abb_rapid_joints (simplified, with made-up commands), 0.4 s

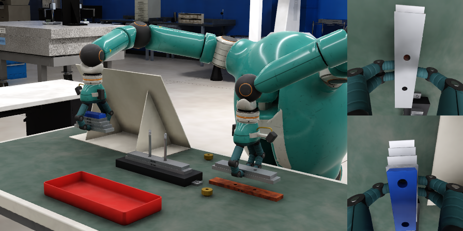R joints 109 63 -94 73 -73 80 21, 589 -284 91, -1 0 -100, -98 -18 1, 29, tips 0 -25 130, 12 22 132, -12 21 131. L joints 120 72 -112 116 -81 62 73, 438 226 43, 1 0 -100, 98 19 1, 29, tips 0 24 129, 12 -22 130, -12 -22 130. Torso joints 447. Base. Camera 1454 1155 499, -62 -75 -21, -77 64 1
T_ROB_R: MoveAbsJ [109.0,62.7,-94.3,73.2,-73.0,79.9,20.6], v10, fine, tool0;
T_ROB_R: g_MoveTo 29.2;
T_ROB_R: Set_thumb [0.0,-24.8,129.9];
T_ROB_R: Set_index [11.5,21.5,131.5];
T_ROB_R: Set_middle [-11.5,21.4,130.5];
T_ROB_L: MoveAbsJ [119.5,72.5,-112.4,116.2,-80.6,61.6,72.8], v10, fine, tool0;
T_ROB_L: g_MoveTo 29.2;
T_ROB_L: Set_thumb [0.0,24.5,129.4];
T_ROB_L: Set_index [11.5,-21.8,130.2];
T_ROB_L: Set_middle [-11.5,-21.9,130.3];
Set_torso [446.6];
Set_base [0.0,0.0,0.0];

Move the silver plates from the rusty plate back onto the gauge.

T_ROB_R: MoveAbsJ [108.6,62.6,-94.4,73.1,-72.9,79.9,20.6], v30, fine, tool0;
T_ROB_R: g_MoveTo 14.5;
T_ROB_R: Set_thumb [0.0,-2.2,115.7];
T_ROB_R: Set_index [11.5,1.6,120.6];
T_ROB_R: Set_middle [-11.5,1.5,118.6];
T_ROB_L: MoveAbsJ [122.8,71.7,-110.4,115.2,-76.1,65.2,72.2], v150, fine, tool0;
T_ROB_L: g_MoveTo 14.5;
T_ROB_L: Set_thumb [0.0,1.5,115.2];
T_ROB_L: Set_index [11.5,-2.5,120.3];
T_ROB_L: Set_middle [-11.5,-2.6,119.7];
Set_torso [449.2];
Set_base [-0.1,-0.1,0.0];
